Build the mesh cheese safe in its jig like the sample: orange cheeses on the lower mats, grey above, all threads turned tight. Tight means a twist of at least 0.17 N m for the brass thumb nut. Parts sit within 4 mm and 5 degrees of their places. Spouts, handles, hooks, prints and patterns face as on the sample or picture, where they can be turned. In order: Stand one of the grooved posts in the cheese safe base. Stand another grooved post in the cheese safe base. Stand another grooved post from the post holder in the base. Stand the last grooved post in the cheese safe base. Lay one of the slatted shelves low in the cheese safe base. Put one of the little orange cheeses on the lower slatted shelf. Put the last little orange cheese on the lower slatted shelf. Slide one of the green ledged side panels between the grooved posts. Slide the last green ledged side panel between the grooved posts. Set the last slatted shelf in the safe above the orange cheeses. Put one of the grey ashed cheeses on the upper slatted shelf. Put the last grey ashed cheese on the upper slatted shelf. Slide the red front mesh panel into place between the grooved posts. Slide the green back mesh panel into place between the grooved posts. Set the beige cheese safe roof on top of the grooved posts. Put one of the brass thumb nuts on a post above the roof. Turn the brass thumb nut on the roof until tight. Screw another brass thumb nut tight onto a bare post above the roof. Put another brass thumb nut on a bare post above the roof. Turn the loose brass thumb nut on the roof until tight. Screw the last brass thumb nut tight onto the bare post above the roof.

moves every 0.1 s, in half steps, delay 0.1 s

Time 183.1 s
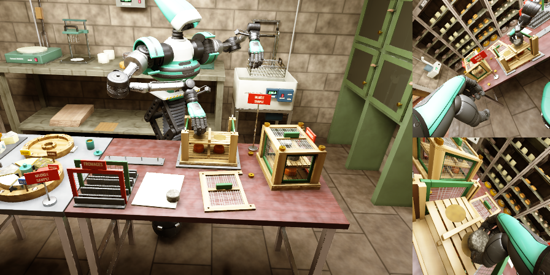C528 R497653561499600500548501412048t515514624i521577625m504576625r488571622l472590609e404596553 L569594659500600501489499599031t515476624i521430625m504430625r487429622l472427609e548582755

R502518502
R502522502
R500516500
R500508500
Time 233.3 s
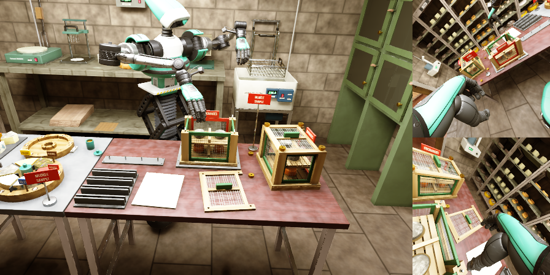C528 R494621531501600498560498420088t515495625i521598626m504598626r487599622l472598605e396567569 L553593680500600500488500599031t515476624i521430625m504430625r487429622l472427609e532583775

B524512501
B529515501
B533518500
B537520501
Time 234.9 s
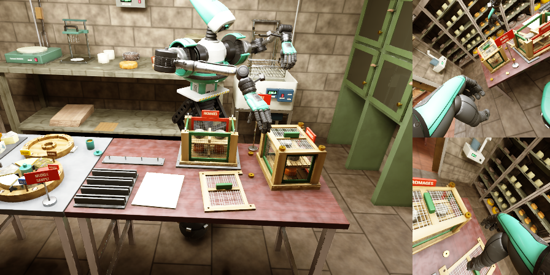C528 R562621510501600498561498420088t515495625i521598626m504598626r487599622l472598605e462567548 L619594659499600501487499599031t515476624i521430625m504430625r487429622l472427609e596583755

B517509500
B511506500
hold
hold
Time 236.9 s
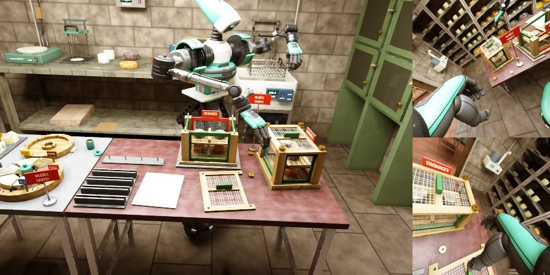C528 R553639503501600499584498446088t515495625i521598626m504598626r487599622l472598605e455575548 L624594658500600500487499599031t515476624i521430625m504430625r487429622l472427609e601583753

R447570475500462500500
R447568475500462502500
R448568475500462502500
R449568477500462500500
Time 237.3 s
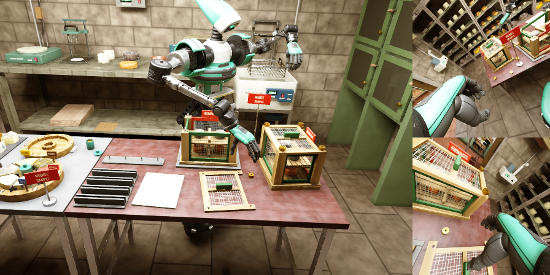C528 R541655497500600500596499472088t515495625i521598626m504598626r487599622l472598605e452581549 L624594658500600500487499599031t515476624i521430625m504430625r487429622l472427609e601583753

R447570477500460500500
R449568477500460500500
R451564479500462500500e527528493
R456558480500468500500
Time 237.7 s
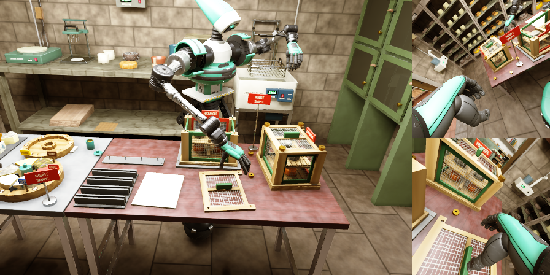C528 R532667493501600500600499495088t515495625i521598626m504598626r487599622l472598605e456587548 L624594658500600501487499599031t515476624i521430625m504430625r487429622l472427609e601583753

R464548482498474502500
R475534488500480502500
R485520495500488500500
R491508498500494500500
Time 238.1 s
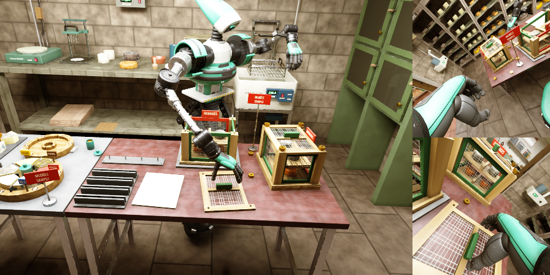C528 R526674490500600500600500510088t515495625i521598626m504598626r487599622l472598605e461592548 L624594658500600501487499599031t515476624i521430625m504430625r487429622l472427609e601583753

hold
hold
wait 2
Rt500499500i501502500m501502500r500493500l500499501
Rt500496499i502505499m501504500r500465492l502480505
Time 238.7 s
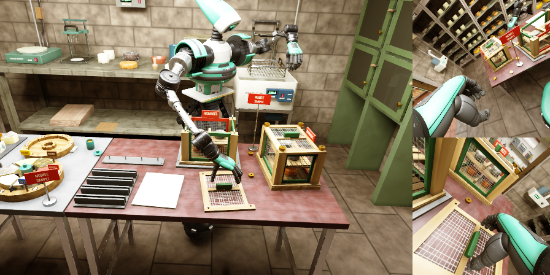C528 R526675490500600500599500511088t515495625i521598626m504598626r487599622l472598605e461592548 L624594658500600501487499599031t515476624i521430625m504430625r487429622l472427609e601583753

Rt500494499i503506499m502507500r502446469l506451494
Rt500494499i502505499m502507500r503454453l507444468
Rr502479456l504465452
Rr501496476l501490465
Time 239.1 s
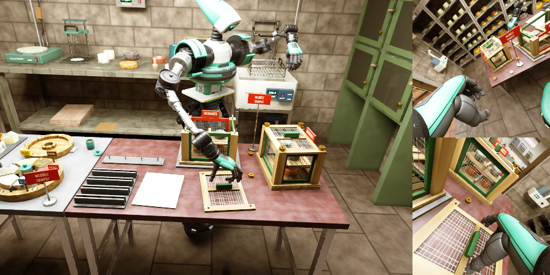C528 R526675490500600500599500511096t515489623i523605624m506606626r490541583l478540587e461592548 L624594658500600501487499599031t515476624i521430625m504430625r487429622l472427609e601583753

Rl500501484
Rr500500498l500501496
R500510500t500507501i500495501m500495499r500500498l501501497
R502526500
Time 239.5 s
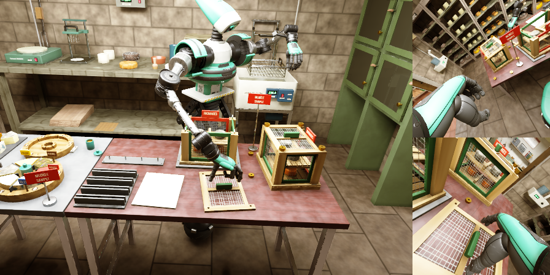C528 R526675490500600500599500511096t515488623i523605624m506606626r490540568l478538561e461593548 L624594658500600501487499599031t515476624i521430625m504430625r487429622l472427609e601583753

R502540500i500495501m500496500
R502544500t500503500i500499500
R500536500t500507502i500496501m500496501r500500499l500500499
R500518500t500500501i500499500m500497500r500499500
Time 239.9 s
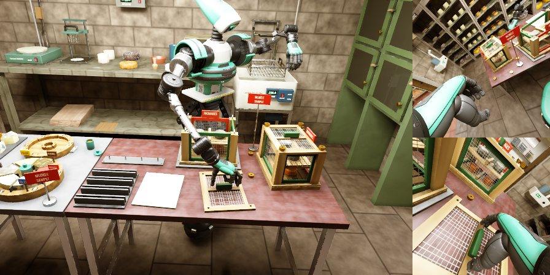C528 R526683490500600500599500511090t515496624i523600626m506601625r490540566l479539560e465597548 L624594658500600501487499599031t515476624i521430625m504430625r487429622l472427609e601583753

Rt500498500r500500501
Rt500497499r500500501
hold
hold
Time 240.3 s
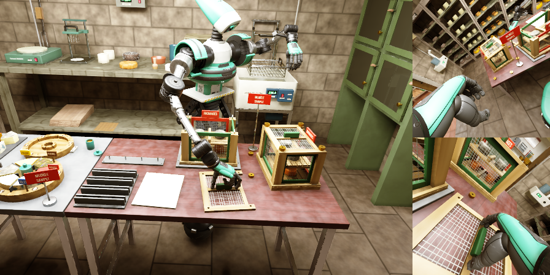C528 R526684490500600500599500511088t515496625i523599626m506598625r490540567l479539559e465598548 L624594658500600501487499599031t515476624i521430625m504430625r487429622l472427609e601583753

R500500500
Rt500505500i500496500m500495500
hold
Rt500505500i500496500m500495500
Rt500505500i500497500m500495500
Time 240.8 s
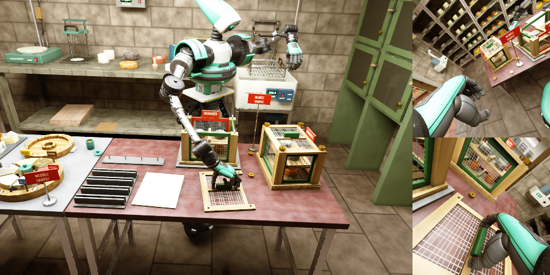C528 R526684490500600500599500511079t515500624i523594626m506593625r490540567l479539559e465598548 L624594658500600501487499599031t515476624i521430625m504430625r487429622l472427609e601583753

Rt500505500i500496500m500495500
Rt500505500m500495500
Rt500505500i500497500m500495500
Rt500499500i500497500m500495500
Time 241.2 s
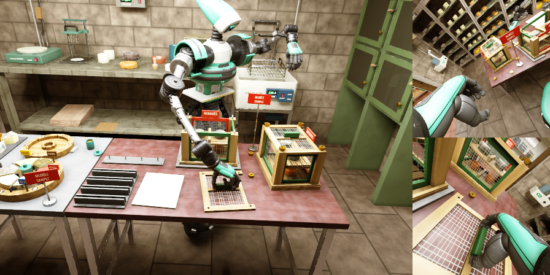C528 R526684490500600500599500511069t515504624i523589626m506587625r490540567l479539559e465598548 L624594658500600501487499599031t515476624i521430625m504430625r487429622l472427609e601583753

Ri500496500m501500500
hold
Ri500496500m500501500
hold
Rt500501500i500501500m499499500
Rt500506501i500499500m500497500r500500499
Rt500511500i500497500m500495499r500500497l500500498
Rt500512500i500495500m500494499l501500497
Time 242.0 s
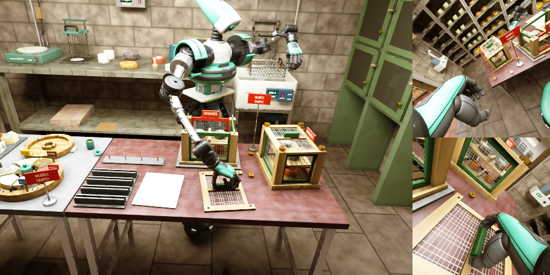C528 R526684490500600500599500511065t515506625i523585626m506587625r490540565l479539558e465598548 L624594658500600501487499599031t515476624i521430625m504430625r487429622l472427609e601583753

Ri500495500r500500497
Rt500511500i500495500m500492499r500500497l501501497
Rr500500497
Rr500500497l500500498
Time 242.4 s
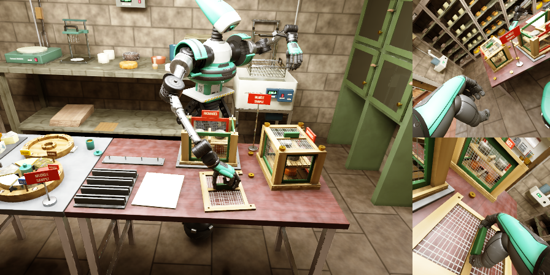C528 R526684490500600500599500511065t515506625i524585626m506586625r490540561l479540555e465598548 L624594658500600501487499599031t515476624i521430625m504430625r487429622l472427609e601583753

Rr500500497l500500498
Rt500506500i498495500m498499500
Rt500508499
hold
Rt501511500
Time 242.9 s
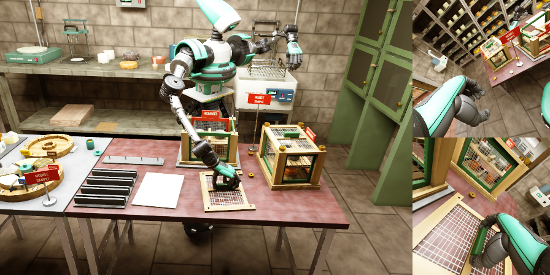C528 R526684490500600500599500511066t514505624i523586626m504587625r490540559l479540553e465598548 L624594658500600501487499599031t515476624i521430625m504430625r487429622l472427609e601583753

Rt502513500m499499500
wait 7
R502498500
hold
hold
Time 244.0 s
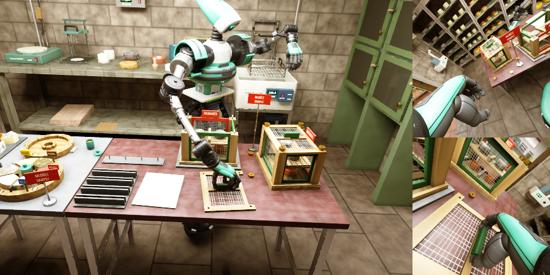C528 R526684490500600500599500511065t515507624i523587626m503587625r490540559l479540553e466598548 L624594658500600501487499599031t515476624i521430625m504430625r487429622l472427609e601583753

hold
R500492500
R500482502
R498462502
R497442505500498500500
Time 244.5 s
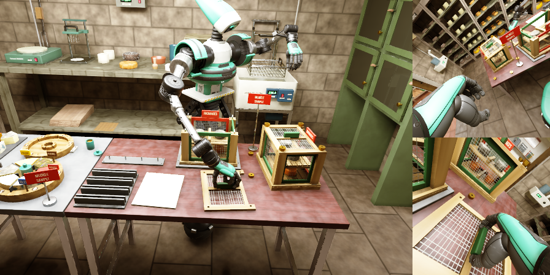C528 R526681490500600500599500511065t515507624i523587626m503588625r490540559l479540553e463596548 L624594658500600501487499599031t515476624i521430625m504430625r487429622l472427609e601583753

R497418507500496500500e465456500
R498402511500494500500e464450501
R498390511500494500500
R498388513500492500500
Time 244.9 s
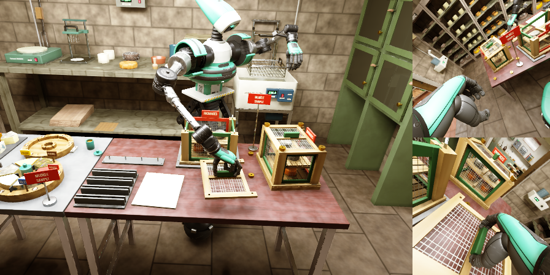C528 R526663492500600500599500514065t516507624i522587626m503588625r490540559l479540553e456587548 L624594658500600501487499599031t515476624i521430625m504430625r487429622l472427609e601583753

R498384511500492500500
R496384513500492500500
R497388517500490500500
R494398523502486500500
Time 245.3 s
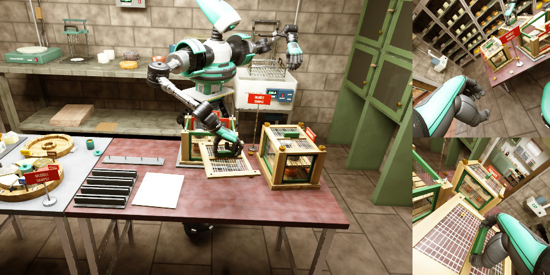C528 R525640495500600499598500520065t516507624i522587626m503588625r490540559l479540553e449581550 L624594658500600501487499599031t515476624i521430625m504430625r487429622l472427609e601583753

R492414534502480500500
R490432543500476500500e483478505
R487454551500470500500e481486510
R486470558500464500500
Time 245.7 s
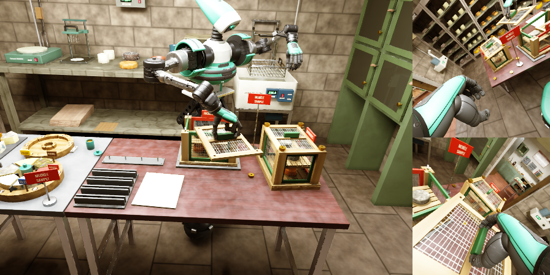C528 R523626502501600499593500536065t516507624i522587626m503588625r490540559l479540553e445577552 L624594658500600501487499599031t515476624i521430625m504430625r487429622l472427609e601582753

R486486564502462500500
R486492566502462500500
R484496566502460500500
R484496564500460500500
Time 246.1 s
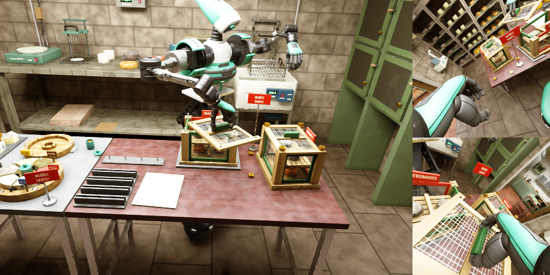C528 R520624515501600500580499560065t516507624i522587626m503588625r490540559l479540553e441578554 L624594658500600501487499599031t515476624i521430625m504430625r487429622l472427609e601582753

R486496564500460500500
R486496566502462500500
R484498566502462500500
R484498564502462500500
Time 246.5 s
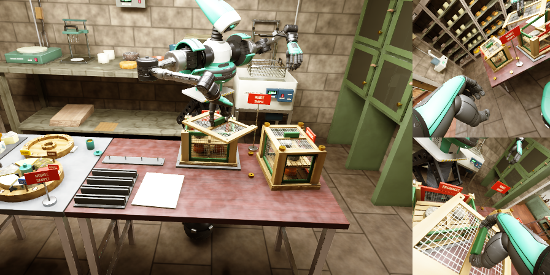C528 R517624528502600500561499579065t516507624i522587626m503588625r490540559l479540553e438578556 L624594658500600501487499599031t515476624i521430625m504430625r487429622l472427609e601582753

R484496564500460500500
R486496564500460500500
R486498566502462500500
R486500566502462500500
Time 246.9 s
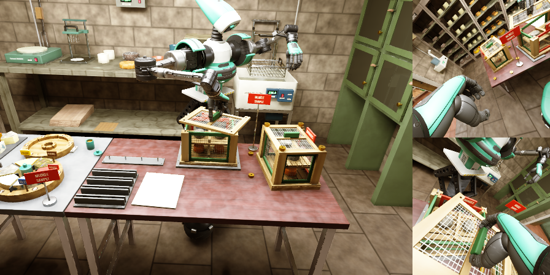C528 R514624541502600500537499593065t516507624i522587626m503588625r490540559l479540553e436578558 L624594658500600501487499599031t515476624i521430625m504430625r487429622l472427609e601582753

R484504564502462500500
R485506560500462500500
R486508554502468502500
R490506545502474502500
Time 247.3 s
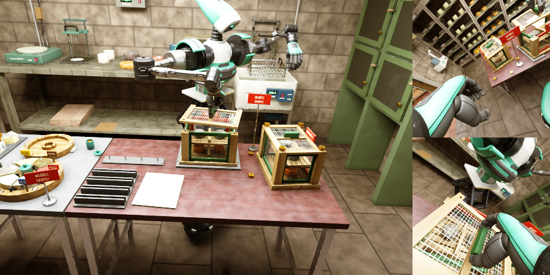C528 R510625555502600501510498599065t516507624i522587626m503588625r490540559l479540553e434579559 L624594658500600501487499599031t515476624i521430625m504430625r487429622l472427609e601582753

R492506532502482500500
R496504521500488500500
R498500511500494500500
hold
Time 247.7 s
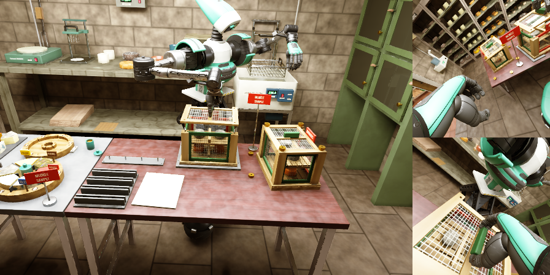C528 R509626559502600502502498600065t516507624i522587626m503588626r490540559l479540553e434579559 L624594658500600501487499599031t515476624i521430625m504430625r487429622l472427609e601582753

R500498500
hold
hold
hold
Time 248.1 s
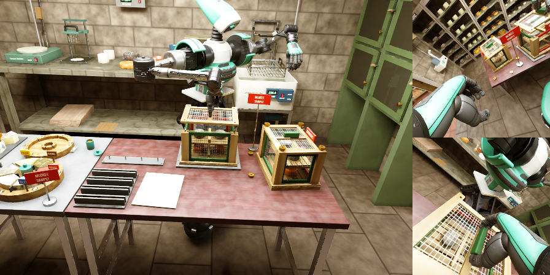C528 R509626559502600502502498600065t516507624i522587626m503588626r490540559l479540553e434579559 L624594658500600501487499599031t515476624i521430625m504430625r487429622l472427609e601582753

R500498500
R500500500500498500500
R500506498498496500500
R502510498498494500500
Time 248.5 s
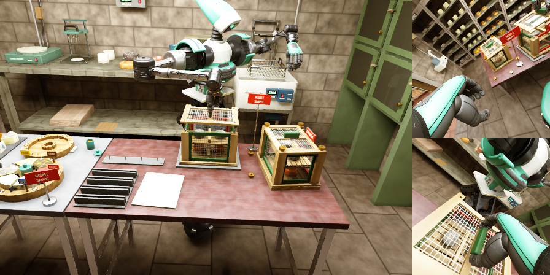C528 R509627558502600502501498600065t516507624i522587626m503588626r490540559l479540553e434579559 L624594658500600501487499599031t515476624i521430625m504430625r487429622l472427609e601582753

R502514500
R501514504498496500500
R499514506
R499512506
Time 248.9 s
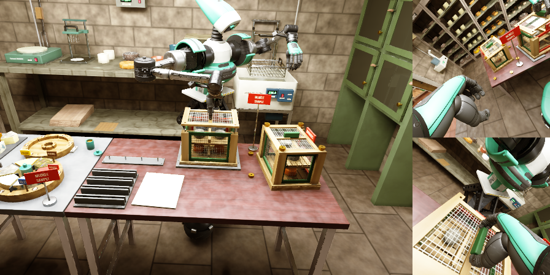C528 R509630559501600500498500600065t516507624i522587626m503588626r490540559l479540553e435579558 L624594658500600501487499599031t515476624i521430625m504430625r487429622l472427609e601582753

R501508504
R500502502
R500500502
hold
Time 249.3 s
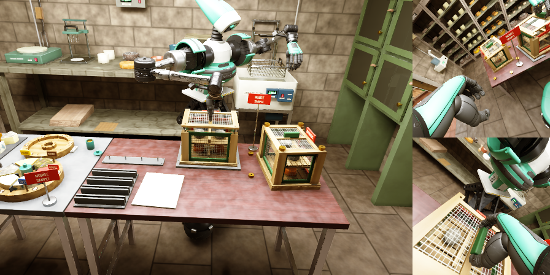C528 R509632559501600500498500600065t516507624i522587626m503588626r490540559l479540553e435579558 L624594658500600501487499599031t515476624i521430625m504430625r487429622l472427609e601582753

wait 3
R500498500
R500500500
R500502500500502502500
R500504500
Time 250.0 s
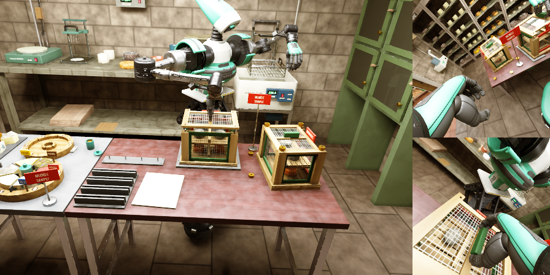C528 R509632559501600500498500600065t516507624i522587626m503588626r490540559l479540553e435579558 L624594658500600501487499599031t515476624i521430625m504430625r487429622l472427609e601582753

R500506500
R500508500
R500508502
R498506502
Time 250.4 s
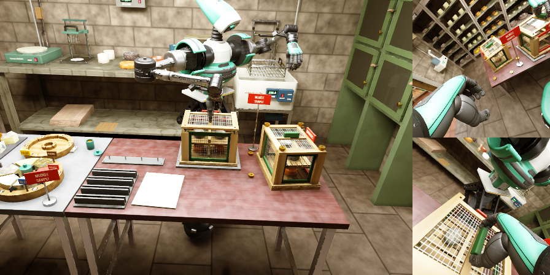C528 R509634559500600501499499600065t516507624i522587626m503588625r490540559l479540553e435580558 L624594658500600501487499599031t515476624i521430625m504430625r487429622l472427609e601582753

hold
R500500500
hold
hold
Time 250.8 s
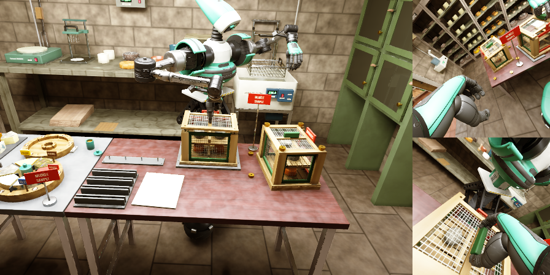C528 R509635559500600501499499600065t516507624i522587626m503588626r490540559l479540553e435580558 L624594658500600501487499599031t515476624i521430625m504430625r487429622l472427609e601582753

hold
R498506500
R498514500
R500518500500498502500
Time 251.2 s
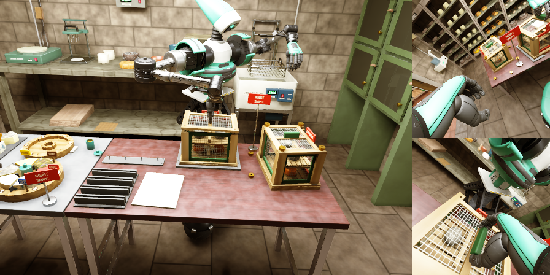C528 R509636559500600501499499600065t516507624i522587626m503588626r490540559l479540553e435580558 L624594658500600501487499599031t515476624i521430625m504430625r487429622l472427609e601582753

R500516500
R500508500500500500500
hold
R500498502
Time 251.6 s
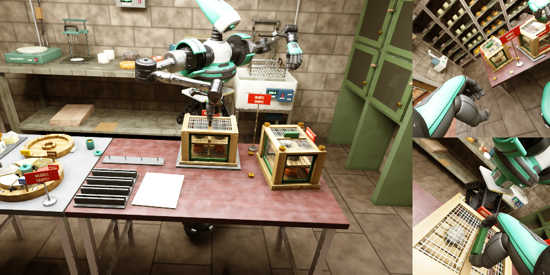C528 R509639559500600501499499600065t516507624i522587626m503588626r490540559l479540553e436580558 L624594658500600501487499599031t515476624i521430625m504430625r487429622l472427609e601582753

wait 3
R500500500t500503500i500495500
Rt500501500i500498500m500499500
R500498500t500499500i500501500m500501500
Ri500502500m500502500
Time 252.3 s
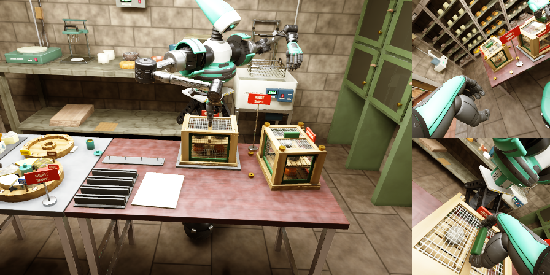C528 R509639560500600501499499600068t516505624i523588626m503588626r490540559l479540553e436580558 L624594658500600501487499599031t515476624i521430625m504430625r487429622l472427609e601582753

Rt500499500i500502500m500503500
Rt500498500i500502500m500503500
Rt500494500i500505500m500506500r500500501l500500501
Rt500494500i500505500m502505500r500500502
Ri501504500r500501504l500500502
Rm502501500r500501504
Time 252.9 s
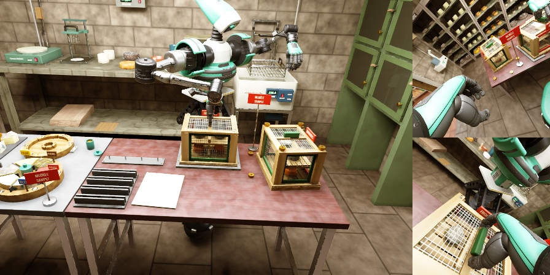C528 R509639559500600501499499600080t516500624i523594626m504595626r490540560l479540554e436580558 L624594658500600501487499599031t515476624i521430625m504430625r487429622l472427609e601582753

Rr500500504l501498503
Rm501500500l501498503
R500498500r500500502
R500490500
